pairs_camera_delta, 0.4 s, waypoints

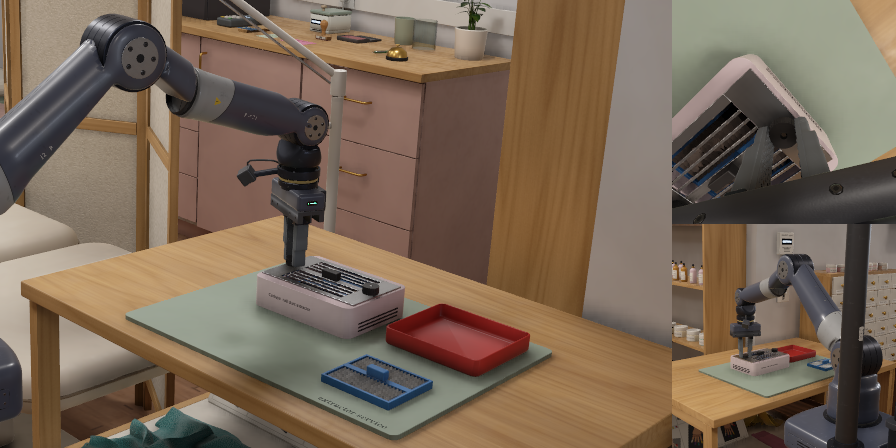R -68 52 1839, -6 95 30, -44 -30 85, 23. Camera 688, 6 -95 -30

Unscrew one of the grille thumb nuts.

position x=+0 y=-1 z=+0 rotation rx=-1.1 ry=+21.9 rz=+7.1 grip=+11
